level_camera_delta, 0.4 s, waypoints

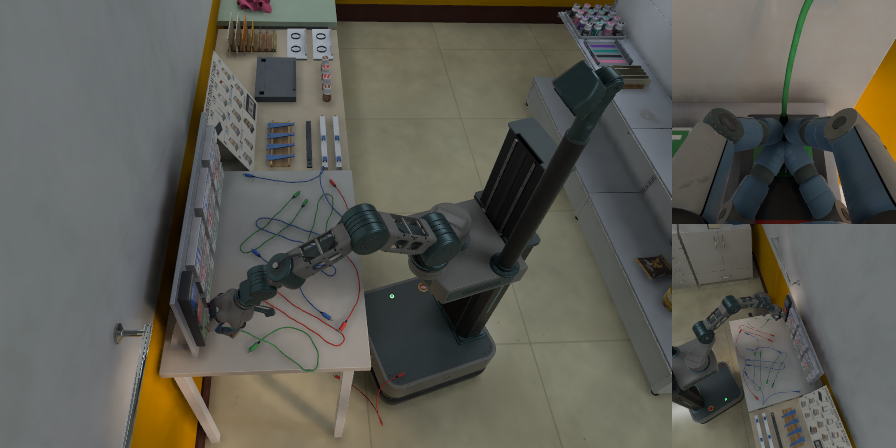R -279 1300 636, -55 84 -3, -55 -39 -74, 4, tips 0 -14 157, 14 0 157, 0 9 155, -9 0 154. Base. Camera 2189, 3 79 61, 100 -4 0

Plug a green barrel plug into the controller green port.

R491496499500501510496t500515492i478500487m500483489r516500490 B500500499
